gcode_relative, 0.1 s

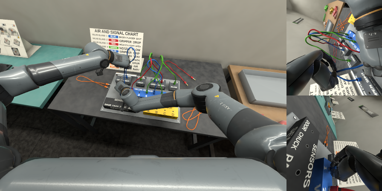R 580 131 80, 55 -17 -82, 57 79 22, 5, tips 14 37 122, 24 55 123, 6 61 126, -15 75 121. L 652 114 220, 55 0 -84, -1 100 -1, 0, tips 18 -37 109, 24 -52 110, 6 -45 64, -14 -42 56. Base. Head 0 57. Camera 121 1 715, 54 0 -84, 0 -100 0

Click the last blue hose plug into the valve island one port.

T1 G91 G1 X0.3 Y0.3 Z0.2 A0.0 B0.0 C0.0 S0.0
T2 G91 G1 X-0.1 Y-0.7 Z0.0
